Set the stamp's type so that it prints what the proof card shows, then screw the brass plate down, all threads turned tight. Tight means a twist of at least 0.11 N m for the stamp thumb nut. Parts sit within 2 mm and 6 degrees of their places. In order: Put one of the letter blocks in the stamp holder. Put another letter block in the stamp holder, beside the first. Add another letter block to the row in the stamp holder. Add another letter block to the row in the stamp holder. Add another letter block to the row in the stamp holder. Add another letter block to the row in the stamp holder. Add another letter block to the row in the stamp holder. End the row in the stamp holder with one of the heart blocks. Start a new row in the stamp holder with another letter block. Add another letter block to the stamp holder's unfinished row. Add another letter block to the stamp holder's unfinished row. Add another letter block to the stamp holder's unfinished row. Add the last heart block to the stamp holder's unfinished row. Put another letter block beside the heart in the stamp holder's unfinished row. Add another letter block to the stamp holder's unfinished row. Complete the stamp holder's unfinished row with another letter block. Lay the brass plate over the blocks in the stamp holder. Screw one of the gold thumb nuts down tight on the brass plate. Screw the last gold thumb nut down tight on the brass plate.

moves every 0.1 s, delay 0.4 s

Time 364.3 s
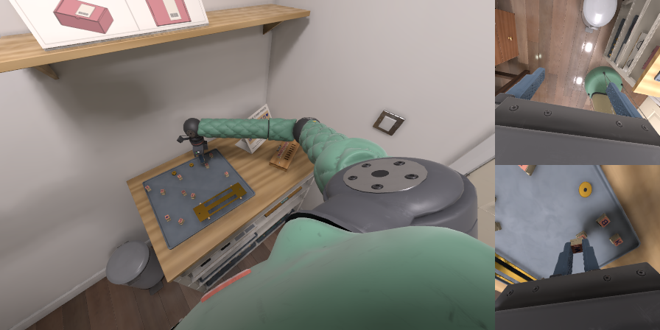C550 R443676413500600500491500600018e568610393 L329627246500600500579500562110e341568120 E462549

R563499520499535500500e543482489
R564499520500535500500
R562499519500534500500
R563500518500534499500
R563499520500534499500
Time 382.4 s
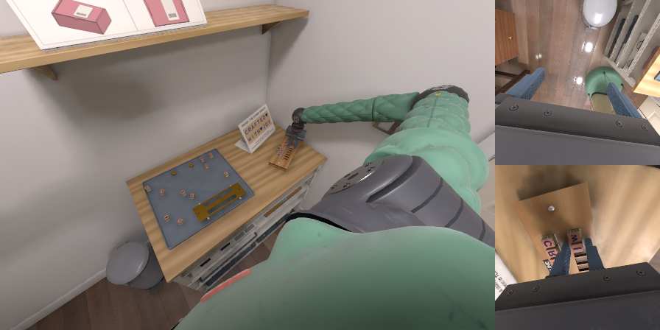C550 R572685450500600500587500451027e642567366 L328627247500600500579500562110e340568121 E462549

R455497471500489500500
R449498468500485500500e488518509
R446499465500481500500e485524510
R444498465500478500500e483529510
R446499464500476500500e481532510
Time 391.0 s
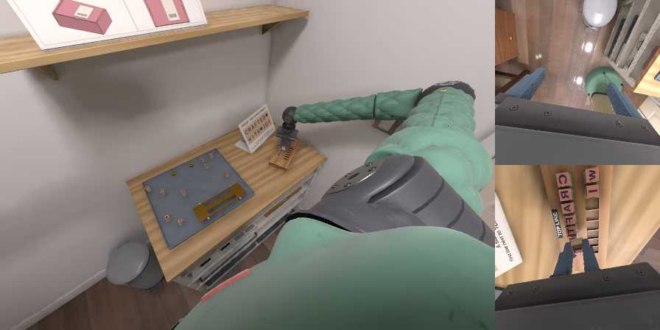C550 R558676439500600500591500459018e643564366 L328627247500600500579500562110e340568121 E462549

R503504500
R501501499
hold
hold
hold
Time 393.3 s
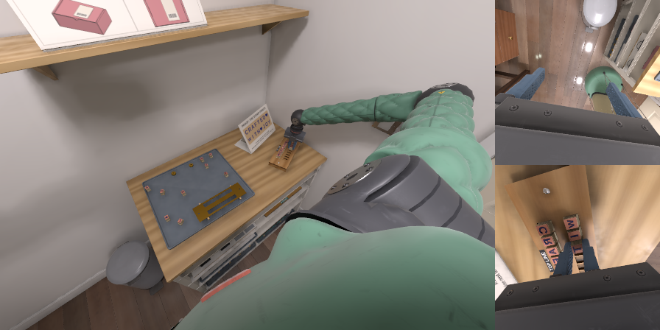C550 R569685445500600500587500452018e643566365 L328627247500600500579500562110e340568121 E462549

hold
R500499499500500500510
R500499499500500500509
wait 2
R500497499
R500494498
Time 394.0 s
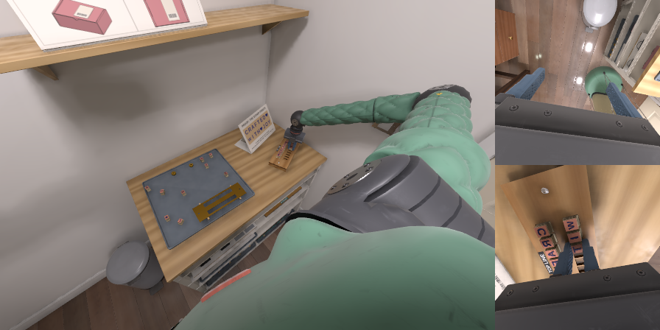C550 R569687445500600500587500452018e643567366 L328627247500600500579500562110e340568121 E462549

R500489498
R499483498
R494480496500499500506
R486482492500497500500
R474487486500493500500
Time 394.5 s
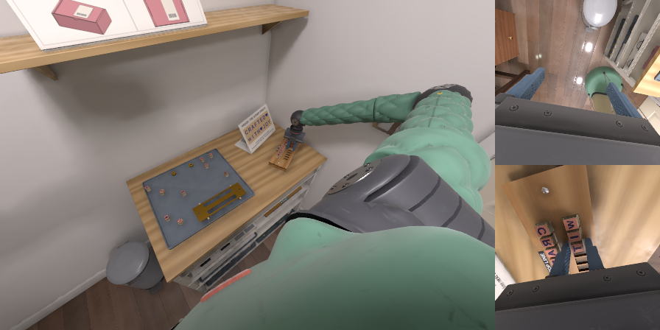C550 R569686445500600500588500452027e643566365 L328627247500600500579500562110e340568121 E462549

R462493480500488500500
R451497474500483500500e488521509
R445498470500478500500
R441498469500472500500
R441499468500467500500
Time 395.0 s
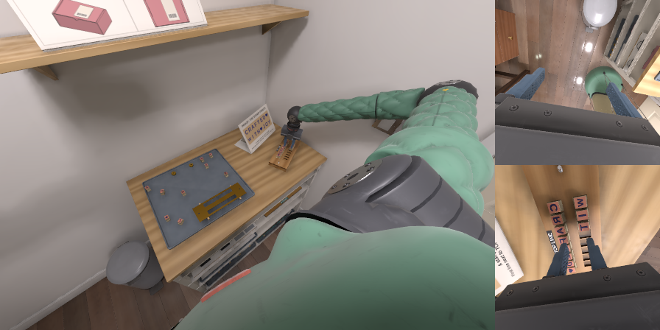C550 R561678441500600500591500458033e643563365 L328627247500600500579500562110e340568121 E462549

R442499468500465500500
R442498469500464500500
R440498468500461500500
R442499469500461500500
R442499469499462500500e460534516
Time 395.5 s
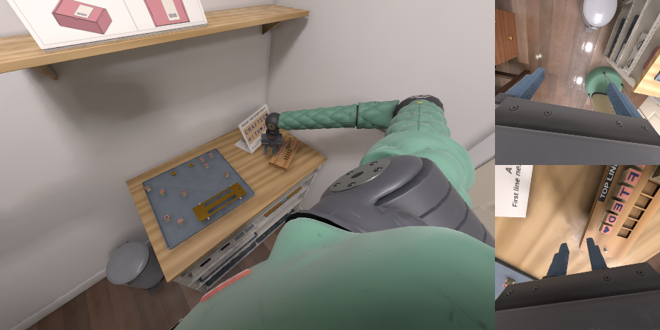C550 R530678426500600500600500507033e636576370 L328627247500600500579500562110e340568121 E462549

R442499469499462500500e456531517
R442499470500462500500
R443499469500462500500
R443498469500462501500
R442499469500461501500
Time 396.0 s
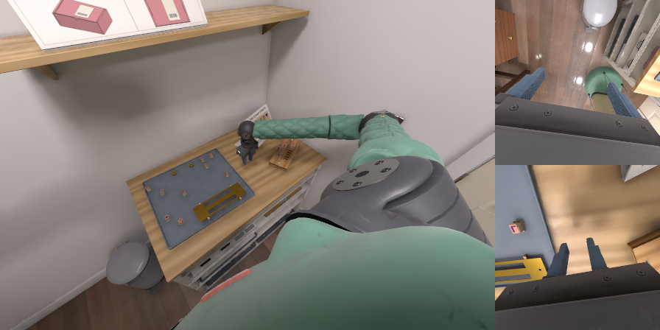C550 R498678409500600500569500572033e620595378 L328627247500600500579500562110e340568121 E462549

R443499470500462500500
R442499469500462500500e439517513
R443499470500465500500
R442498469500468501500
R445498470500473501500
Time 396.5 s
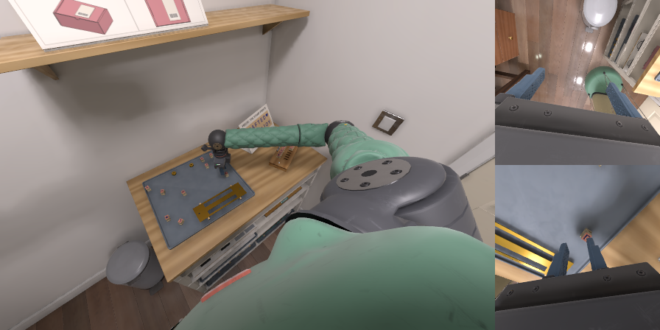C550 R466678393500600500503500600033e595609385 L329627247500600500579500562110e341568121 E462549

R446499471500477500500
R452500474500483500500
R463502481500489501500
R476506486500493501500
R489507493500497501500
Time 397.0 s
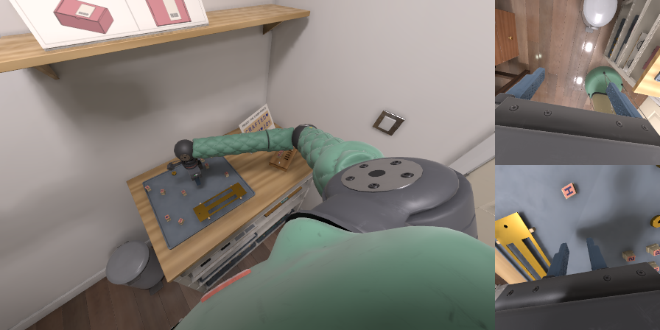C550 R435678376500600500446500584033e564617390 L329627247500600500579500562110e341567121 E462549

R497506498
R500503499
R501501499500500500500
hold
hold
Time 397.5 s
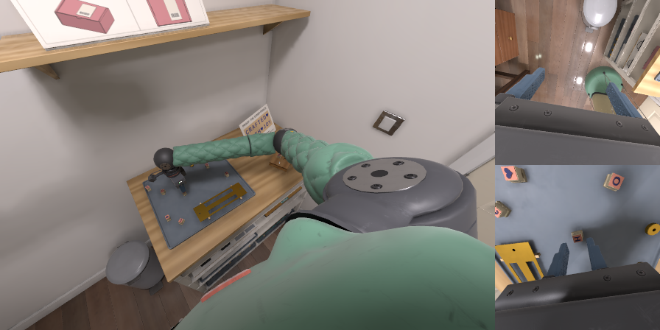C550 R420681369500600500433500574033e545621389 L330627247500600500579500562110e342567121 E462549

hold
hold
hold
hold
R503499501
hold
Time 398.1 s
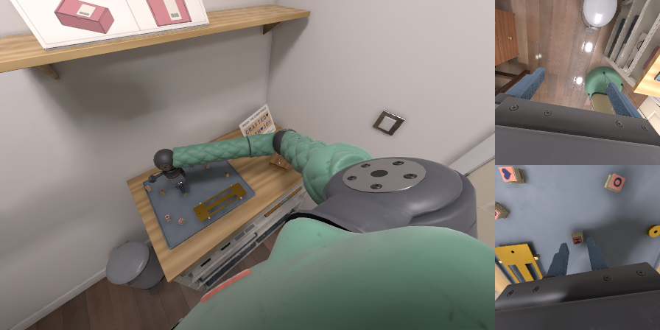C550 R419682369500600500433500574033e544622389 L329627247500600500579500562110e341567121 E462549

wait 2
R501503500
R501508500
R502513499
R502516499500499500495e495504497
R501515500e495503498
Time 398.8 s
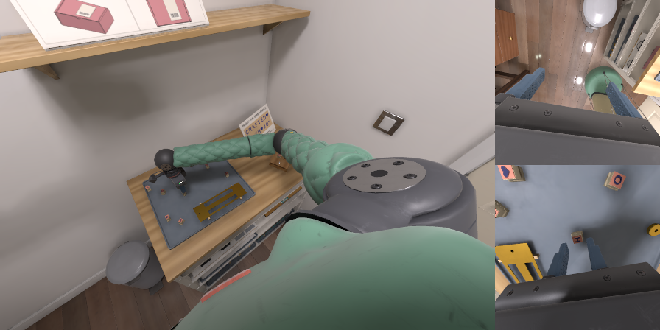C550 R420682369500600500433500574033e545622389 L329627247500600500579500562110e341567121 E462549

R501510500
R501504500
R501500500
hold
R501499500500500500481
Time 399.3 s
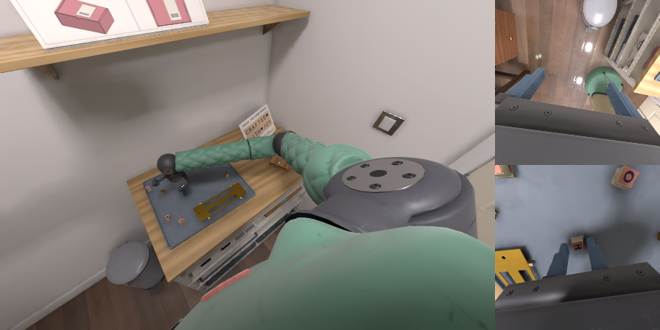C550 R420689369500600500432500574032e544624387 L329627247500600500579500562110e341567121 E462549

R501498500
hold
hold
hold
hold
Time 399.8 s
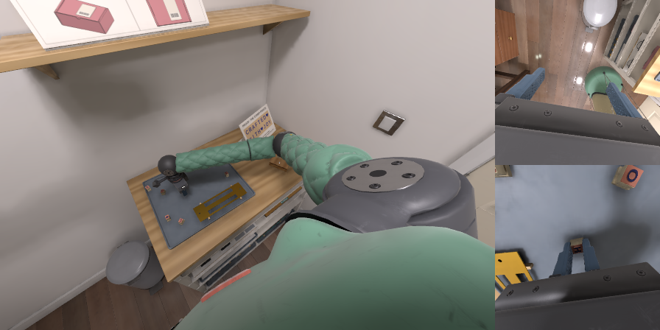C550 R420691369500600500432500574018e544624387 L329627247500600500579500562110e341567121 E462549

R502495500
R502490500
R502479500
R504469501
R511469505
R520476509500500500500
R533484516500499500500
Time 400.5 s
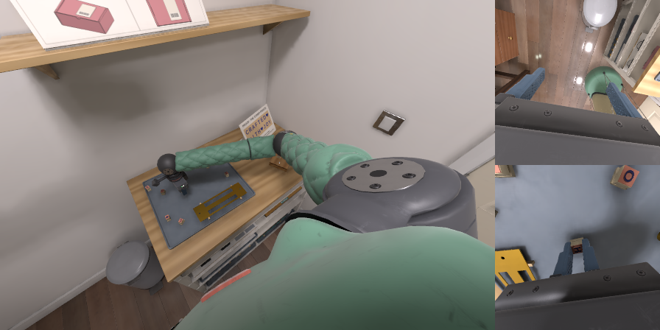C550 R420688369501600500432501574018e545623388 L329627247500600500579500562110e341567121 E462549

R544493521
R553498525500498500500
R557499527500497500500
R559499528500496500500
R559499529500496500500e553476498
